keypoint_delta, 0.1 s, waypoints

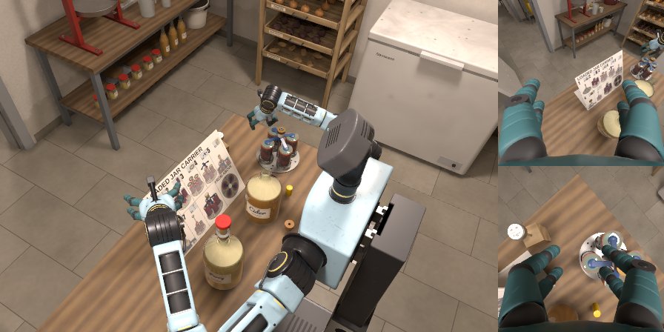R 94 1206 1279, -12 92 36, 95 0 33, 58, tips 19 -37 131, 19 37 131, -19 36 131, -19 -37 131. L -213 892 646, -27 57 77, 94 0 33, 112, tips 19 66 131, 19 -66 131, -19 -66 131, -19 66 131. Base. Camera 2198, 3 76 65, 100 -4 0

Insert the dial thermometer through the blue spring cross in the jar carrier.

R447530484437460504415460560t500499500i500502500m500502500r500498500 L501500501 B500500500
